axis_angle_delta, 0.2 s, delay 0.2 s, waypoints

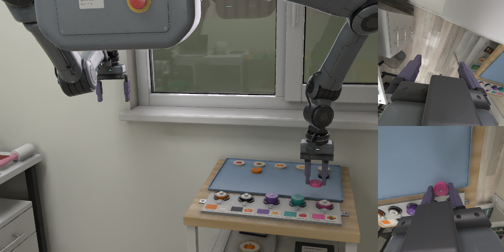R 336 -471 56, 1 -1 -100, -16 -99 1, 37. L 599 229 264, 0 0 -100, 0 -100 0, 94. Base. Camera -943 -260 586, 95 13 -27, 12 -99 -4

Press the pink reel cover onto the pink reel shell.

right position: -7.5 -1.2 0.2; rotation: 0.61 0.54 0.57 0.7; gripper: 2.8
left position: 0.0 0.0 0.0; rotation: 0.75 -0.66 -0.04 0.1
base: 0.0 0.0 0.0
